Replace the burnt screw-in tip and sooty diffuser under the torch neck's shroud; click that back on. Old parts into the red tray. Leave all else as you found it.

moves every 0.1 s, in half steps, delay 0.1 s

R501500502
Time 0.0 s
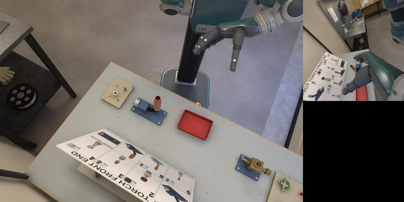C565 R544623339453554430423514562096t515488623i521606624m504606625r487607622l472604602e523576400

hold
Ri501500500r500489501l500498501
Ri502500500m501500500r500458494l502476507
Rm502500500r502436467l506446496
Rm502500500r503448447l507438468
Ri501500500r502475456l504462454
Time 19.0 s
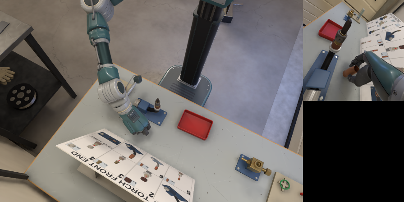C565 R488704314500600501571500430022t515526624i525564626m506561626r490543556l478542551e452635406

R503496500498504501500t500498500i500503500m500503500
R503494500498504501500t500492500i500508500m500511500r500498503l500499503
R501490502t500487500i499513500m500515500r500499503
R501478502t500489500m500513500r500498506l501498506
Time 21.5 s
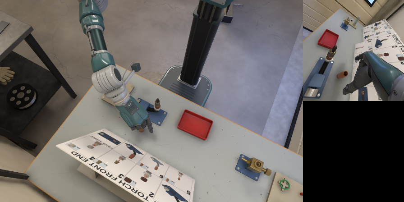C565 R488685314500600500572500430068t515491624i515604624m507543575r490540566l478539560e448625408

R509468508500546500500t500513496i500488500
R513470510501562502500t500510491i500489494
R515474514500568500500t501512484i500487487
R515476514500570500500t501509486i501488483e495482506
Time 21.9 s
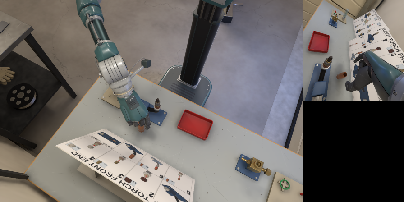C565 R489679316500600500543500410042t515508619i515587622m506544575r490540566l478539560e445617411

R516480515502572499500t501511490i501490488e502494496
R518480514500578500500t501511496i502490494e510496483
R519480516500586500500i502490499e517496470
R520480517500590500500t500502500i500495500
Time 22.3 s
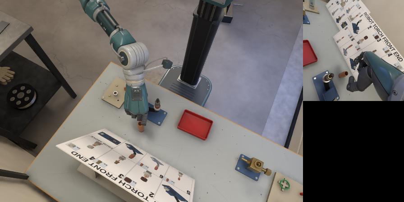C565 R492675319500600500491500400021t517522606i517573608m506544575r490540566l478539560e446616409

R521482519500592500500t500499500i500496500
R524484522501592502500t500499500
R524486522501592502500t500501500e554500432
R525488524503590500500t500504500i500499500
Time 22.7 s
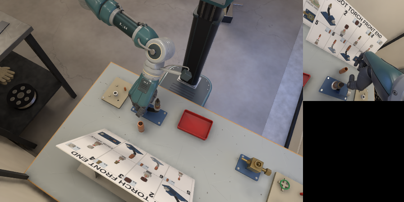C565 R496672323501600499432500426017t517523606i517567608m506544575r490540566l478539560e454617398

R527488527503590500500t500501500i500498500r500500499e559490439
R531494532504586499500t501504498i501495498m500500498r500500498l501500498e559468442
R534500532504578502500t500501500i500499500m500500499r500500499l501500500e558452447
R527516527504550502500t500504499i500497499m500500499l500500499e539468466
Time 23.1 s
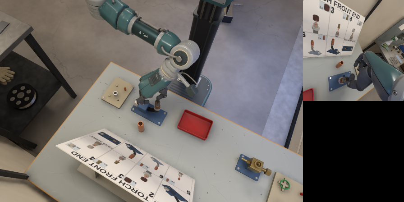C565 R501670328501600499402500480013t517527606i518564607m506544574r490540565l479539559e466612386

R517528517503520500500t500500501i499502501m500500501r500500501l500500501e521480482
R507544510
R502538503
R502526503
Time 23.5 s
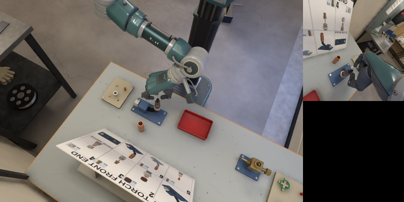C565 R504676331500600500400500495012t517528606i517566607m506544574r490540566l479539559e468611384

Ri500501500e504488495
hold
hold
R502500499t500502500i500498500
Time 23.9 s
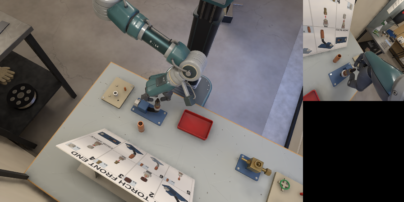C565 R504678331500600500400500495013t517527606i517567608m506544574r490540566l479539559e469609384

Rt500505500i500495500
R502500499
R503500500500498500500i500495500
Ri500495500
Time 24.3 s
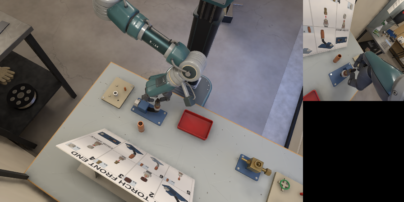C565 R504679331500600500400500495007t517531606i518563608m506544574r490540566l479539559e469610384

Rt500501500i500495500
R503498500500498500500t500502500i500495500
Ri500495500
Rt500498500i500495500
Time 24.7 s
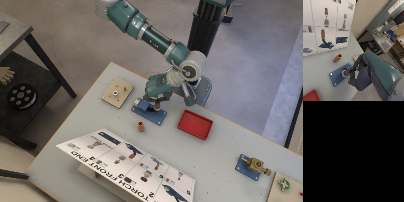C565 R504679331500600500400500493002t517533607i518557608m506544574r490540566l479539559e469609384

R501500502i501495500
R501500502500498500500t501507497i501494496m500500499r500500499l500500499
Rt502516492i503488491m500500497r500500497l501500498
Rt503522488i504484486l501500497
